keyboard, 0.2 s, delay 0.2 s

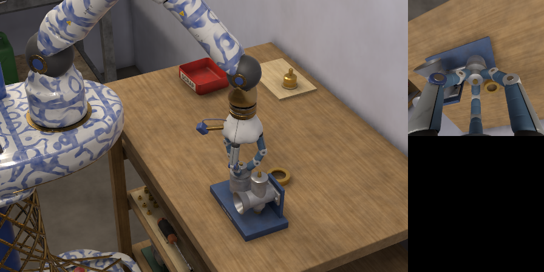R 83 993 1224, 1 100 0, 40 0 92, 21, tips 0 -20 145, 16 9 145, -16 9 145. Base. Camera 1094, 0 60 80, 100 0 0

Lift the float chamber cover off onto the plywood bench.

> r10 x15
